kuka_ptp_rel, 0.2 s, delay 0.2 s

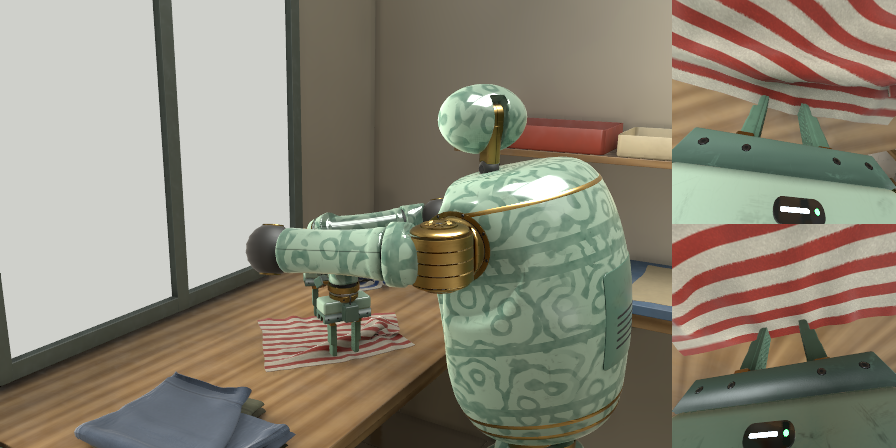R joints 85 26 -79 74 106 -104 -52, 610 -167 25, 0 0 -100, 76 65 0, 41. L joints 102 12 -108 102 108 -86 82, 446 6 26, -1 -1 -100, -55 -83 1, 42. Torso joints 196. Base. Camera -345 1243 685, 53 -81 -25, -84 -55 -1

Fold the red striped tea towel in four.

R: PTP_REL {A1 -0.47, A2 -0.34, A3 0.07, A4 -0.90, A5 -0.57, A6 0.57, A7 -0.79}
L: PTP_REL {A1 -0.51, A2 -0.24, A3 -0.12, A4 -0.78, A5 -0.32, A6 0.21, A7 -0.50}
